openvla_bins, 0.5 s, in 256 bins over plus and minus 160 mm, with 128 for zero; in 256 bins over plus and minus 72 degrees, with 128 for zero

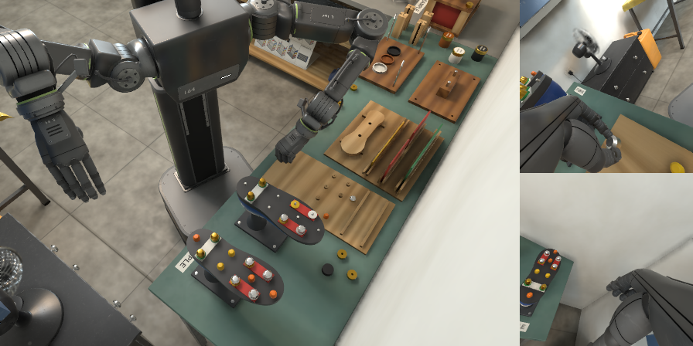R -293 -5 645, -2 55 83, 52 71 -46, 81, tips 13 -10 103, 18 89 104, 3 90 105, -11 90 102, -24 88 86. L 76 -46 1134, -1 55 83, 85 -43 30, 6, tips 13 -26 104, 13 -52 106, 6 -37 56, -8 -35 50, -18 -33 46. Base. Camera 1015, 2 -55 -83

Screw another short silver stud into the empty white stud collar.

128 128 128 128 128 128 255 128 128 128 128 128 128 128 128 128 128 128 128 128 128 128 133 130 95 129 107 97 0 128 128 128 128 128 128 128 128 128 128 128 128 128 128 128 128 128 128
